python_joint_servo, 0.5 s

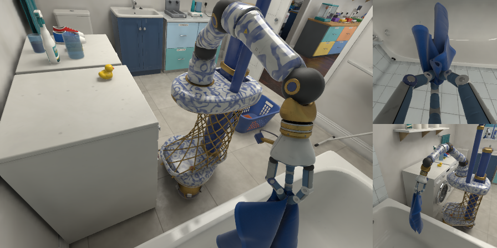R joints -61 50 28 61 -30 47 -59, 240 686 1006, 12 46 -88, -87 47 12, 5, tips 0 -6 147, 7 9 146, -11 6 147. Torso joints 532. Camera 587 747 1388, -41 -63 -66, -88 45 12
arm.servo_j([-1.072, 0.869, 0.491, 1.064, -0.516, 0.814, -1.036])
arm.gripper.move(0.005)
arm.move_thumb(0.000, -0.006, 0.147)
arm.move_index(0.007, 0.009, 0.146)
arm.move_middle(-0.011, 0.006, 0.147)
torso.move(0.532)

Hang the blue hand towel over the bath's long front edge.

arm.servo_j([-1.079, 1.018, 0.449, 1.107, -0.539, 0.744, -1.028])
arm.gripper.move(0.041)
arm.move_thumb(0.000, 0.025, 0.123)
arm.move_index(-0.025, -0.015, 0.113)
arm.move_middle(0.027, -0.015, 0.112)
